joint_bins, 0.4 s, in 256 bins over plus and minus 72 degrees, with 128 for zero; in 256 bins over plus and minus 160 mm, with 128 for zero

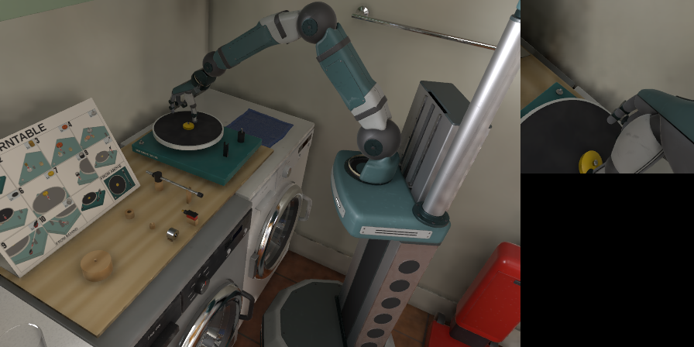R joints 29 36 92 15 1, 634 -301 1007, 1 1 -100, 86 -50 0, 56, tips 15 -1 125, 15 95 125, 6 44 74. Torso joints 670. Base. Camera 427 886 1678, -5 -80 -60, -100 0 9

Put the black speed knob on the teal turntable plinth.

116 135 122 121 158 73 128 138 128 128 117 128 128 128 128 128 128 128 128
